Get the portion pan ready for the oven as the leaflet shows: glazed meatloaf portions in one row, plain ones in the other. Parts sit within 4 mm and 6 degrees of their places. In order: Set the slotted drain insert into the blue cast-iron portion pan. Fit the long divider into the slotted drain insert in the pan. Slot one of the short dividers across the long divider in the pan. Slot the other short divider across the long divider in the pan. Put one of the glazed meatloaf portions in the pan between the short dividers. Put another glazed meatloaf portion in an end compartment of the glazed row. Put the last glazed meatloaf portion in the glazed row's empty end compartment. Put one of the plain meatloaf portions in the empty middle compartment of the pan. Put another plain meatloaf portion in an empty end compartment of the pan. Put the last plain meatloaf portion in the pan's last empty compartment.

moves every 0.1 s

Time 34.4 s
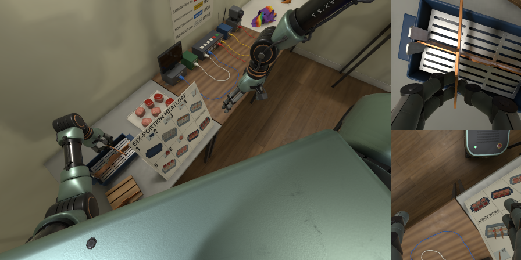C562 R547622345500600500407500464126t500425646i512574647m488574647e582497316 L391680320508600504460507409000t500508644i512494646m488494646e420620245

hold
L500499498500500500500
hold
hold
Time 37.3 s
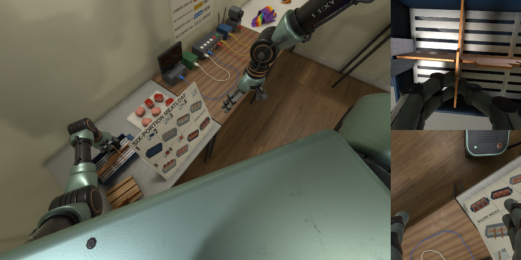C562 R547622345500600500407500464126t500425646i512574647m488574647e582497316 L393694323508600503439507421000t500510645i512494647m488493647e422618250

L500496499t500502500i500497500m500497500
L500491498t500503499i500496499m500496499
L500485499t500508500i500490500m500490500
L500479499t500512500i500487500m500487500
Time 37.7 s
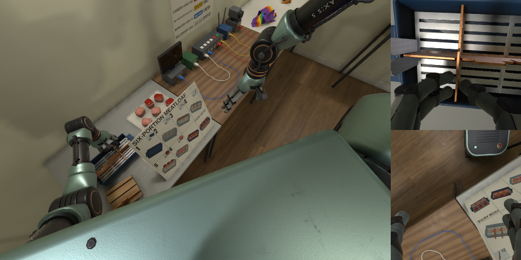C562 R547622345500600500407500464126t500425646i512574647m488574647e582497316 L393689323508600503439507421012t500515645i512487646m488487646e422619249

L500475498500499499500t500509501
L502478492500496498500
L504484485499492497500i500497500
L506491478499488496500t500501500
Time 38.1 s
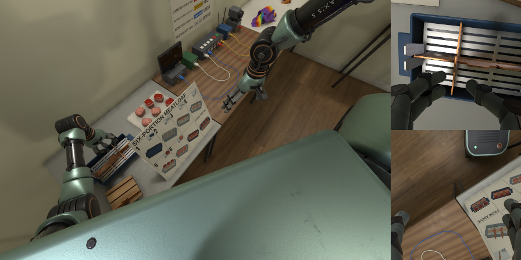C562 R547622345500600500407500464126t500425646i512574647m488574647e582497316 L394681318511599503447509416027t500522645i512479646m488478646e421620245

L507495474499486495500
L508496473499486495500
L507495476499488495500
L506496482499491496500
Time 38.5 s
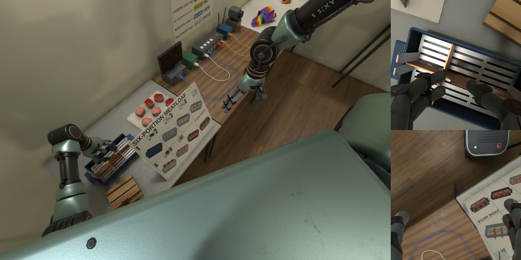C562 R547622345500600500407500464126t500425646i512574647m488574647e582497317 L398679308517598505465511407028t500523645i512478646m488478646e420623233

L504497488500494498500
L502498494500497499500
hold
hold
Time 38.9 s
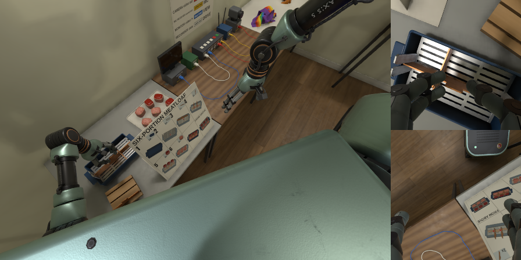C562 R547622345500600500407500464126t500425646i512574647m488574647e582497317 L399679306518598505469511406028t500523645i512478646m488478646e419624229

L500500499
L500499499
R500494498e499495501 L500494499e500495502
R500486498e499487501 L500486499e500486502
R501478498e499480500 L500478499e500480501
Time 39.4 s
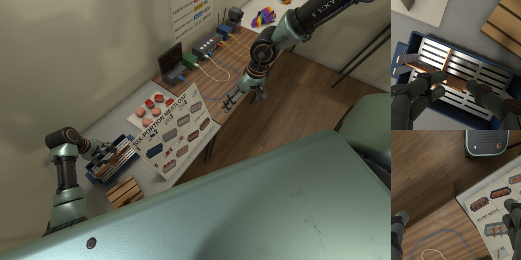C562 R547622345500600500407500464126t500425646i512574647m488574647e582497316 L399678306518598505468511406028t500523645i512478646m488478646e419624229

R501475498e500478499 L500475498e500478501
R501475499e500477499 L500475498e500479501
R500477499e498479501 L500478499e500479502
R500484499e495482504 L500484500e501480502
